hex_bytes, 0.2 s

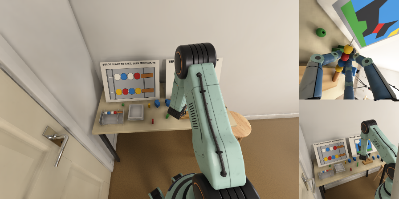R 279 685 575, 53 50 68, 73 -68 -7, 10, tips 0 -28 146, 6 2 147, -5 2 146. Base. Camera 1519, 0 75 66, 100 0 0

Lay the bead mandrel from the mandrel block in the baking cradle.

8117D18268306EE677E45800800800800800800800800800800800800
